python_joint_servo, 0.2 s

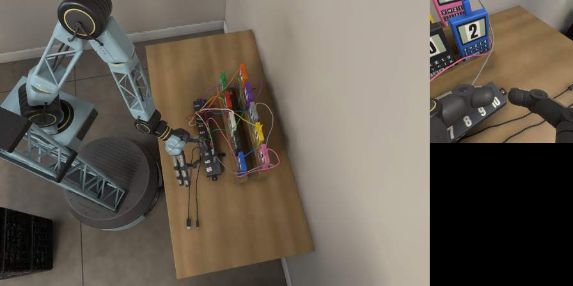R joints 49 35 -26 141 15 -44 104, 158 -606 164, -7 -82 -57, -100 7 2, 16, tips 0 -21 158, 30 125 157, 0 18 160, -30 125 157. Torso joints 514. Base. Camera -185 -818 1420, 32 14 -94, 39 -92 0
arm.servo_j([0.851, 0.611, -0.457, 2.468, 0.268, -0.773, 1.812])
arm.gripper.move(0.016)
arm.move_thumb(0.000, -0.021, 0.158)
arm.move_index(0.030, 0.125, 0.157)
arm.move_middle(0.000, 0.018, 0.160)
arm.move_ring(-0.030, 0.125, 0.157)
torso.move(0.514)
base.move(0.000, 0.000, 0.000)

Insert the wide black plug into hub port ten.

arm.servo_j([0.760, 0.551, -0.555, 2.387, 0.479, -0.444, 1.702])
